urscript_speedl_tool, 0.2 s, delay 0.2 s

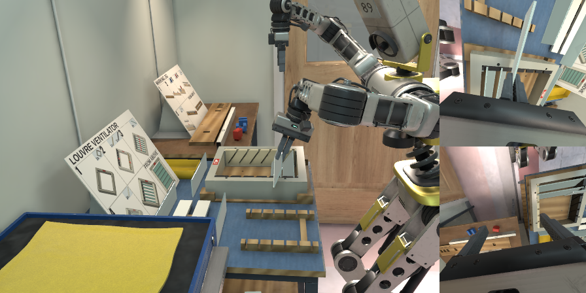R 209 263 1470, 0 100 0, -9 0 -100, 110. L 154 467 1106, -37 93 2, -92 -37 14, 3. Base. Camera 609, -2 36 93, 100 6 0

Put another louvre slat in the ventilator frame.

speedl(in_tool([0.000, 0.000, 0.000, 0.00, 0.00, 0.00]), a=5) # right
rq_move(0) # right
speedl(in_tool([-0.229, -0.020, -0.008, -0.45, 0.03, 0.00]), a=5) # left
rq_move(255) # left
set_base([0.000, 0.000, 0.00])
